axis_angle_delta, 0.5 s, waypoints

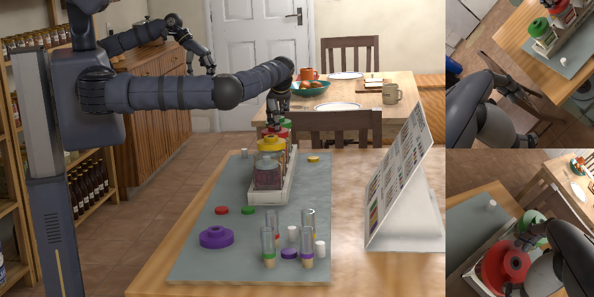R 607 -21 171, 0 0 -100, 15 99 0, 54, tips 15 12 124, 24 81 126, 6 81 125, -10 40 62, -22 40 55. L 462 411 285, 1 0 -100, -76 64 -1, 56, tips 16 -11 124, 23 -82 126, 6 -82 125, -10 -40 66, -21 -39 59. Base. Camera 28 -1897 669, 20 94 -28, 97 -23 -8

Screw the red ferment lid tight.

right position: 0.0 0.1 0.0; rotation: 0.00 0.00 1.00 45.0; gripper: 5.4; thumb: 0.0 0.0 0.0; index: 0.0 0.0 0.0; middle: 0.0 0.1 0.0; ring: 0.0 0.0 0.4; little: 0.0 0.0 0.3
left position: 0.0 0.1 0.0; gripper: 5.6; thumb: 0.1 0.0 0.0; index: 0.0 0.0 0.0; middle: 0.0 0.0 0.0; ring: 0.0 0.0 0.0; little: 0.0 0.0 0.0
base: 0.0 0.0 0.0
